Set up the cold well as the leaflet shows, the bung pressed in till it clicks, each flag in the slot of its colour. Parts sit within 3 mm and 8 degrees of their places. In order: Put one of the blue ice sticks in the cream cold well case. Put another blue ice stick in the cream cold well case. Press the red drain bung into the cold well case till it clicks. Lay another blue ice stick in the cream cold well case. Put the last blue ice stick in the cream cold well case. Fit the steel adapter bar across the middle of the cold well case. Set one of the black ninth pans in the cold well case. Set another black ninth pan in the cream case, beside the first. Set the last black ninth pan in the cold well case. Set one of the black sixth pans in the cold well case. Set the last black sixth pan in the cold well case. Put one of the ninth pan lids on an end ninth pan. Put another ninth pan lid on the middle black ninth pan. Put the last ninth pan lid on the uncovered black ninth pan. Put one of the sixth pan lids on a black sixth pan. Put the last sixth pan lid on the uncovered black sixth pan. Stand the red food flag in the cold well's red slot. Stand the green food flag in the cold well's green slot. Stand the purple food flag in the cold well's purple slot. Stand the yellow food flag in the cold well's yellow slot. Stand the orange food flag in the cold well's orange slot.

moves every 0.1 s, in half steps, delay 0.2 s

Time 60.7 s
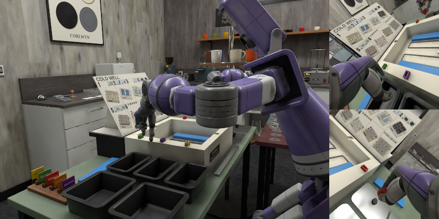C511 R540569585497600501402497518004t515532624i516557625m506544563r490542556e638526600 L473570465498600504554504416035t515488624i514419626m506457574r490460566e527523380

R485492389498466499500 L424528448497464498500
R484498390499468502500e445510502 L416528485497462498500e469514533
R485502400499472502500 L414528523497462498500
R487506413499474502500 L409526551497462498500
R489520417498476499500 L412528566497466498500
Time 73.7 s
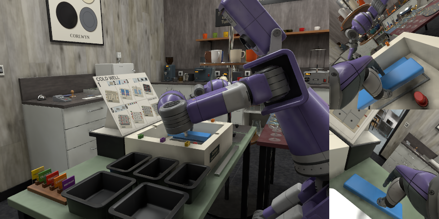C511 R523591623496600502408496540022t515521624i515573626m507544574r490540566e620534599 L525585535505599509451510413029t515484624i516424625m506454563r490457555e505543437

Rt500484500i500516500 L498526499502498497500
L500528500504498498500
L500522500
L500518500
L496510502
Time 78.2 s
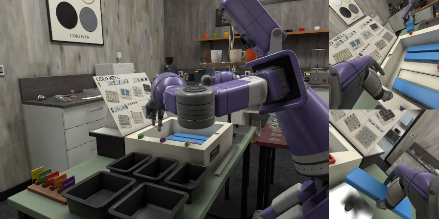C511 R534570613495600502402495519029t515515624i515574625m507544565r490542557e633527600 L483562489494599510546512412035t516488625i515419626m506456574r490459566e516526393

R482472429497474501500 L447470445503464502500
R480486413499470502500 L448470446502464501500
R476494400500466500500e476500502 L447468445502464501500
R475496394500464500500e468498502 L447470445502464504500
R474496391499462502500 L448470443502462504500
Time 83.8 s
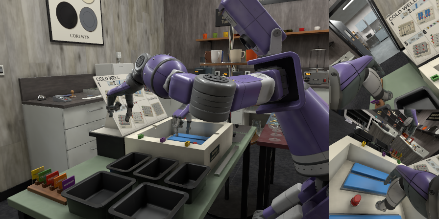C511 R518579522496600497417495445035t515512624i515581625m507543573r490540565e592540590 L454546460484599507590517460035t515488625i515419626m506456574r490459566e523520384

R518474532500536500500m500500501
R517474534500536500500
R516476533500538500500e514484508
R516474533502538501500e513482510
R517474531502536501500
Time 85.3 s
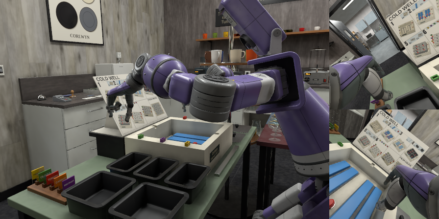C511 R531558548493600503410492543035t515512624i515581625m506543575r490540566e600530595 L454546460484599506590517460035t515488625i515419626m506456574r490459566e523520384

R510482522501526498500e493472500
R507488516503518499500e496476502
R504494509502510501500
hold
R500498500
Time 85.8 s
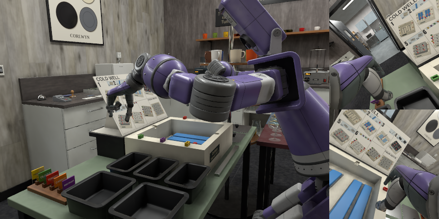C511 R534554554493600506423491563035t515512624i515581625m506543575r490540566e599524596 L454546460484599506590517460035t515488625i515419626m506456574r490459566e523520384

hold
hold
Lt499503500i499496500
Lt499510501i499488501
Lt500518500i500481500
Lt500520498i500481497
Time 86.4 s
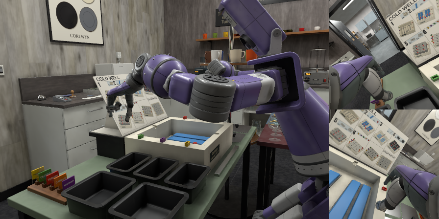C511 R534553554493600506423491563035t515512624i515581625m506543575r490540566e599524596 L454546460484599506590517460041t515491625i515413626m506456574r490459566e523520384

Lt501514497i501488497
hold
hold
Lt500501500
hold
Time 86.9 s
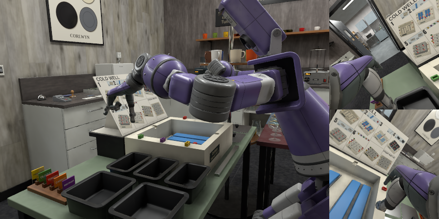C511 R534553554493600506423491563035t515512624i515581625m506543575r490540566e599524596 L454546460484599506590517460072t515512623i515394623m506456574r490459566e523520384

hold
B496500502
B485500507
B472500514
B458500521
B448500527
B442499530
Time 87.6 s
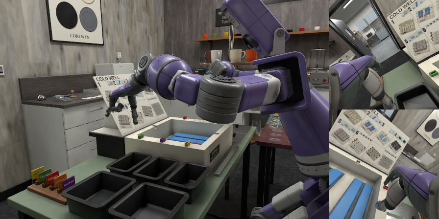C511 R538554548493600505421492561035t515512624i515581625m506543575r490540566e604524590 L461546452485599506591517463072t515512623i515394623m506456574r490459566e536520376

B439499531
B439499531
B443499529
B450499526
B461500521
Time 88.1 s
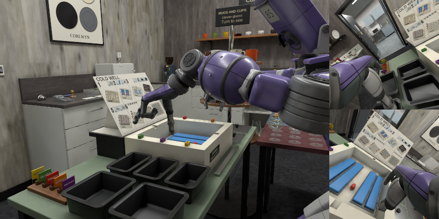C511 R559553524493600505415491551035t515512624i515581625m506543575r490540566e619524573 L494546419484599504595517474072t515512623i515394623m506456574r490459566e576520352

B473500514
B487500507
hold
hold
hold
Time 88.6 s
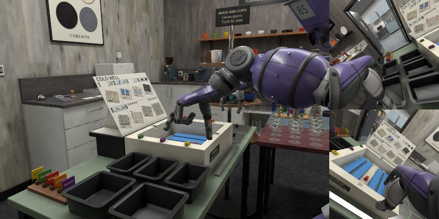C511 R571553513492600505412491546035t515512624i515581625m506543575r490540566e625524567 L511546404483598503596517479072t515512623i515394623m506456574r490459566e593520344

hold
hold
hold
hold
hold
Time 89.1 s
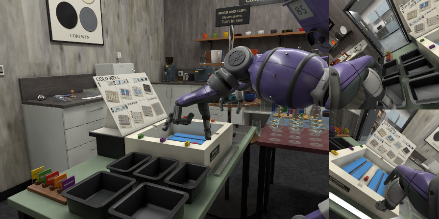C511 R570553513492600504412491546035t515512624i515581625m506543575r490540566e625524567 L510546405483599503596517479072t515512623i515394623m506456574r490459566e592520345

hold
hold
hold
hold
R499512486t500499500i500502500e490494494 L507514509502502501500t500492502i500509502
R501526468498502499500e476488486 L514532520501504503500t500486502i500515502
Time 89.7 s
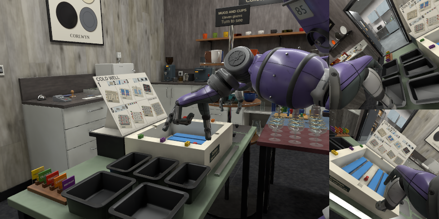C511 R570554513492600504412491546035t515512624i515581625m506543575r490540566e625524567 L510546405483599503596517479071t515512623i515394624m506456574r490459566e592520345

R500542449e460482474 L523550532500508504500t500485500i500517496
R498556436499502497500e447476464 L529564541501510505500t500489495i500513491
R498566433498502496500e443480454 L533574546503512507500t499491489i500511484
R500574437498502496500e447506452 L535578547504512509500t500489484i500505491
R501580456e464536462 L535580547503512507500t500494491i500503493
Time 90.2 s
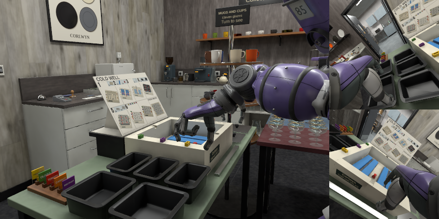C511 R569568498495600503413494548037t514511624i515583625m506543575r490540566e614520559 L517562415479598506593522471038t515491617i516420612m506456574r490459566e594523343

R500586472498502499500e479548473 L534580548503512507500t501495493i501502497
R500584488e494548487 L529576541503510507500t500498499i500502499
R500582496e501544494 L524572530502508504500t500499498i500501499
R500566500 L515560518t500499499i500502499
R500542500 L503540507502502501500t500495499i501505498m500500498r500500498
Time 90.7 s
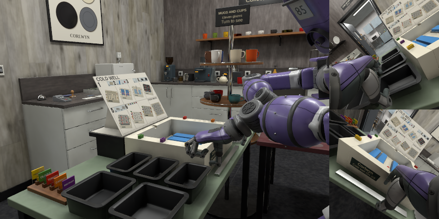C511 R570590493496600502413495549037t514511624i515583625m506543575r490540566e609531552 L525582426474596510589528463030t516484608i516423608m506456574r490459566e593530345

R502522501 L501522503t500499499i500501499m500500501r500501500
Li500498500m500500501
R500500500
Lt500501500r500500501
hold
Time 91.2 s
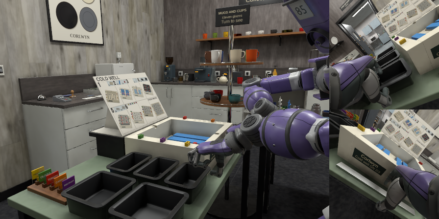C511 R570594493495600502413495549037t514511624i515583625m506543575r490540566e610534552 L525586427474596511589528463029t516483607i516423607m506456574r490460566e593532346

hold
L498500499
hold
L498500499
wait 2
R496514502
R495528504
R495536504
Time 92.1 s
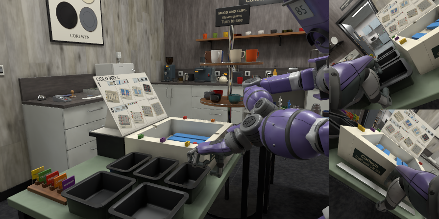C511 R569596493495600502413495549037t514511624i515583625m506543575r490540566e610535552 L525586426474596511589528463029t516483607i516423607m506456574r490460566e593532346

R495536504
R496528502
R497518501
R503508499
R507502497
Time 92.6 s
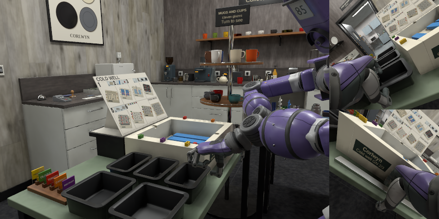C511 R568603494496600502413495549037t514511624i515583625m506543575r490540566e611539551 L525586426474596511589528463029t516483607i516423607m506456574r490460566e593532346

R510500494e495496497
R511500493
R509500493
R504500498
R496498502i501499500
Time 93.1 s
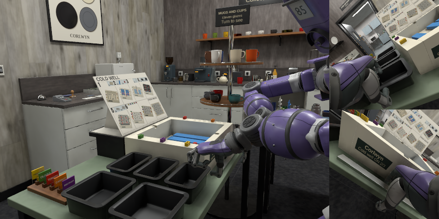C511 R571603492495600502413495549037t514511624i515584625m506543575r490540566e610539551 L525586426474596511589528463029t516483607i516423607m506456574r490460566e593532346

R489496507i501498500
Ri500499500
R496498502
hold
hold
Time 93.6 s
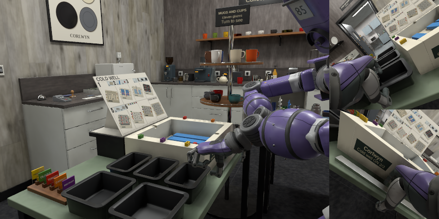C511 R569603493495600502413495549037t515511624i515582625m506543575r490540566e610539551 L525586426474596511589528463029t516483607i516423607m506456574r490460566e593532346

Rt500502500i500497500
R499500502t500505500i500495500
R496500502i500495500
Rt500504500i500495500
R497502501t500504500i500495500
R497502501t500504500i500495500
R496500502t500504500i500495500
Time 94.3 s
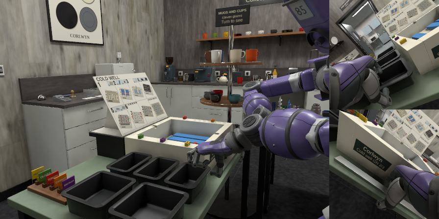C511 R568603494495600502413495549027t515517624i515574625m506543575r490540566e610539551 L525586426474596511589528463029t516483607i516423607m506456574r490460566e593532346

Rt500504500i500495500
R499500502t500504500i500495500
R497500501499498497500t500505500i500499500
R497500501t500505500
R496500502499500497500t500505500
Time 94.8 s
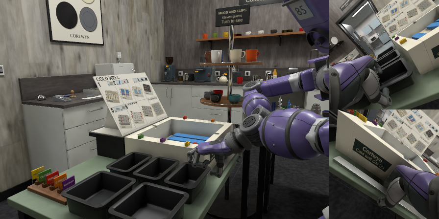C511 R568603494497600502413496549018t515523625i515570626m506543575r490540566e610538552 L525586426474596511589528463029t516483607i516423607m506456574r490460566e593532346

R496500502t500505500
R496500502497500498500t500505500
Rt500505500
Rt500504500
Rt500505500
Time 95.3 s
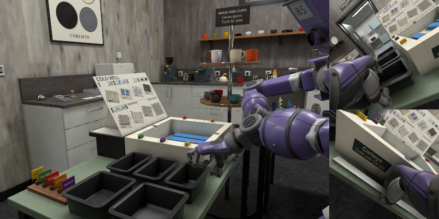C511 R567603494498600500413498549011t515531625i515570626m506543575r490540566e611538552 L525586426474596511589528463029t516483607i516423607m506456574r490460566e593532346

Rt500505500
Rt500506500
Rt500507499
Rt500508499
Rt500509499
hold
Rt500507498i500497500
Rt501512496i501492498m500500499r500500499
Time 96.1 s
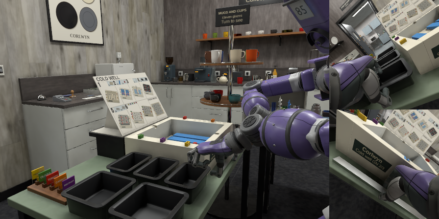C511 R567603494498600500413499549007t515534626i515570626m506543575r490540566e611538552 L525586426474596511589528463029t516483607i516423607m506456574r490460566e593532346

Rt501517494i501487497m500500497r500500497
R499496502t501518494i502484496
R500482500m500500497r500500497
R498460499m500500497r500500497
R500438500m500500497e495464504
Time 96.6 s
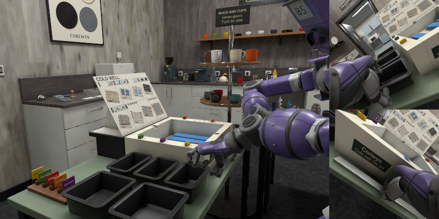C511 R567600494498600500413498549002t515538625i515568626m507544571r490540563e611537553 L525586426474596511589528463029t516483607i516423607m506456574r490460566e593532346

R501416498m500500497r500500497e494452506
R501400498e494444506 L500500500
R498396499501500498500t502516494m500500497r500501497e493442503
R497404501e496446502
R496432502500496500500m500500497r500501498e503458507
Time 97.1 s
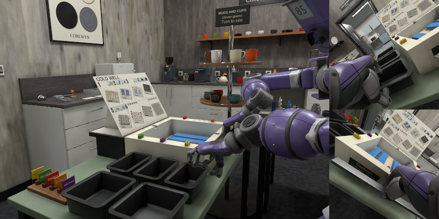C511 R567579494498600501413498549002t514539625i515568626m507544567r490540559e610525554 L525586426474596511589528463029t516483607i516423607m506456574r490460566e593532346

R490460506500490500500e508474510
R482482510500484500500
R472492516502476501500m500501498r500501499
R465496519502470501500
R462498521502466501500
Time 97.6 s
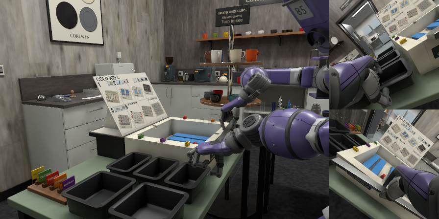C511 R562569497498600501406498535002t515539625i515568626m507544563r490542556e613519558 L525586426474596511589528463029t516483607i516423607m506456574r490460566e593532346

R461498523502464501500
R461498523502462501500
R458496524500462500500
R458496524500462500500e521494515
R458496524501462503500e518492513
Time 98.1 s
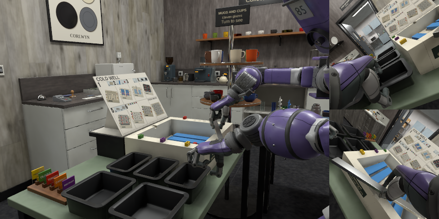C511 R552569502498600502400498505003t515539625i515568626m507545562r490542556e620519564 L525586426474596511589528463029t516483607i516423607m506456574r490460566e593532346

R459496522501462503500
R458498524501462503500t503515495r500501500
R459494522501464503500
R461498523502464501500
R459496522502462501500
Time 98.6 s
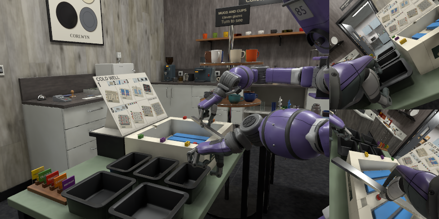C511 R540568509496600502405497468003t515538625i515568626m507545562r490543556e622518565 L525586426474596511589528463029t516483607i516423607m506456574r490460566e593532346

R458496524499462502500
R460496525499462502500
R461498523501462503500
R459498522502462504500
R459496522501462503500
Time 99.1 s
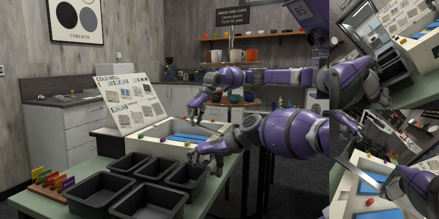C511 R530568514495600500420496440003t516538625i515568626m507545562r490543556e617521562 L525586426474596511589528463029t516483607i516423607m506456574r490460566e593532346

R458496524501462503500
R462498521502464501500
R465498519502468501500
R475502515501476503500
R485512510501486503500
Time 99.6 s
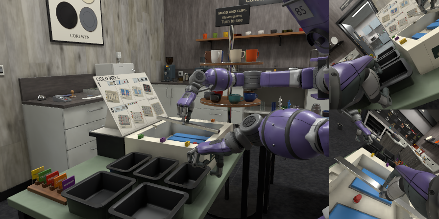C511 R519567520494600498445495417003t516538625i515568626m507545562r490543556e605524549 L525586426474596511589528463029t516483607i516423607m506456574r490460566e593532346

R491514507502492501500t500516494i502484495
hold
hold
hold
R502500501495500504500
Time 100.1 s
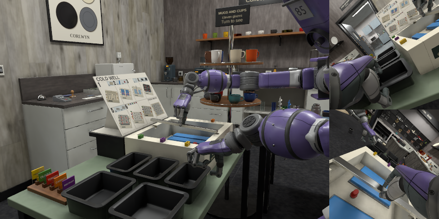C511 R517569521493600498451495413003t514538625i515567625m507545562r490543556e602525545 L525586426474596511589528463029t516483607i516423607m506456574r490460566e593532346

R504502505489498507500
R507506509479496511500e517518519
R506506510475496515500
R506508510471496518500
R507508509471496518500
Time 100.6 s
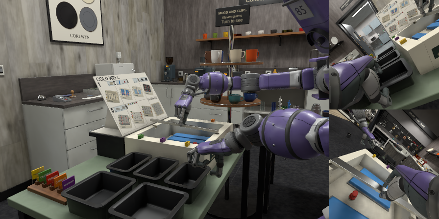C511 R517570522485598485454480414003t514538625i515567625m507545562r490543556e605529548 L525586426474596511589528463029t516483607i516423607m506456574r490460566e593532346

R505506508478498513500t503516495i502485496
R503506507485498510500
R502508504490498506500
R502512501
R505508496
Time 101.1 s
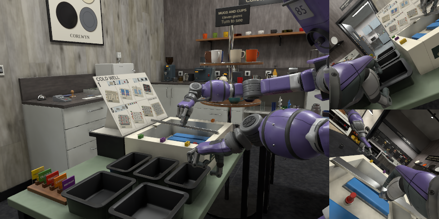C511 R518572524475591467459459418003t515537625i515567625m507545562r490543556e608536550 L525586426474596511589528463029t516483607i516423607m506456574r490460566e593532346

R508504495499500497500
R505502499
R503506499499500495500
R501506498497500493500
R499504497496498495500
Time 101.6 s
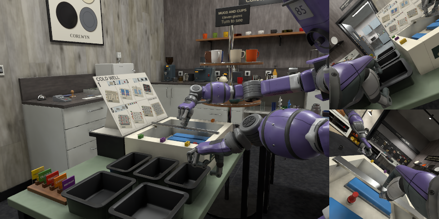C511 R519574523477591466458459419003t514537625i515567625m507545562r490543556e609537550 L524586426474596511589528463029t516483607i516423607m506456574r490460566e593532346

hold
hold
R503500499501500498500
hold
hold
R503498502504500498500t503520493i503482495
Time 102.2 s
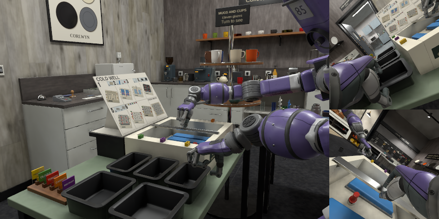C511 R519575523480591464458459419003t514537625i515567625m507545562r490543556e607537548 L525586426474596511589528463029t516483607i516423607m506456574r490460566e593532346

R505496503509502493500t504527489i504475491
R503494502514502492500t504527488
R503496499520500491500t504527488i505474490
R501500498522500487500i505473490
R499502497522500487500
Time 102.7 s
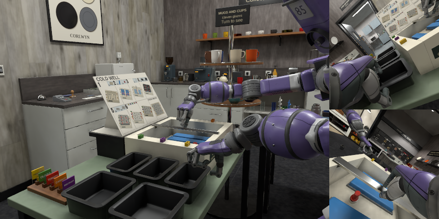C511 R519575524483594471455467417002t514539625i515567625m507545562r490543556e607534549 L525586426474596511589528463029t516483607i516423607m506456574r490460566e593532346

R499504495523498486500
R500506493524498487500
R500508493521500489500
R501504494515500490500
R502504497
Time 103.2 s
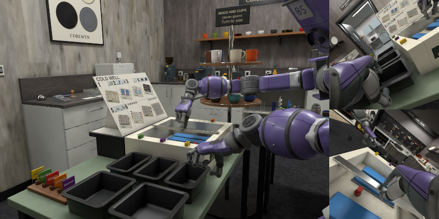C511 R519576524494599491453489413002t515539625i516567625m507545562r490543556e602529544 L524586426474596511589528463029t516483607i516423607m506456574r490460566e593532346

hold
hold
hold
Rt502514495i501486496 L497514501t501494499i500505500
R504500498t501500500i500499500 L495528501
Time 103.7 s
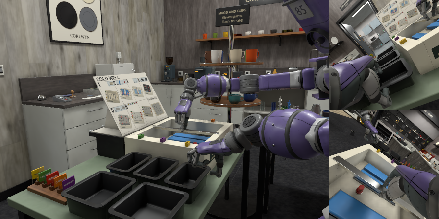C511 R518577523497600495452495412002t515539625i516567625m507545562r490543556e601528543 L525586426474596511589528463029t516483607i516423607m506456574r490460566e593532346

R501498498t500499500i500501500 L492538502i501505500
R501498498t500499500i501502500 L492536505t500498500i500505500
Rt500499500 L493528503i500505500
Rt500498500i500502500 L495518501i500505500
Rt501488499i500508500m500499504r500499504 L497508501t501497500i501505500
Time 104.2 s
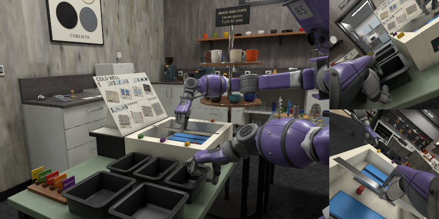C511 R519576523497600496453495412007t514535625i516570626m507545562r490543556e601528543 L523594427474596511589528463018t517477606i517431607m506456574r490460566e591536348

Rt501485499i499508500m500499506r500499505 Lt501496500i501505500
Rt500488499i499505500m500500507r500499505 Lt501496500i501505500
Rt500495500i499499500m500500506r500499505 Lt500497500i500505500
Rt500499500i499497500m500500505r500499504 Lt500497500i500505500
Ri500496500m500500504r500499504 Lt500497500i500505500
